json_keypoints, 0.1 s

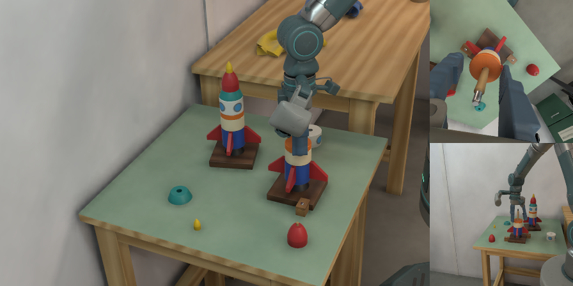R 421 314 139, -2 6 -100, -34 94 6, 68. Base. Camera 151 1320 823, 36 -77 -54, -92 -38 -7
{"arm": {"points": [423.7, 306.5, 258.5, 436.1, 272.2, 135.9, 405.8, 354.8, 141.5]}, "base": [0.0, 0.0, 0.000]}

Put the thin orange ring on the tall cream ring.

{"arm": {"points": [415.6, 301.6, 267.0, 428.3, 267.4, 144.5, 398.1, 350.1, 150.1]}, "base": [0.1, -0.1, 0.000]}
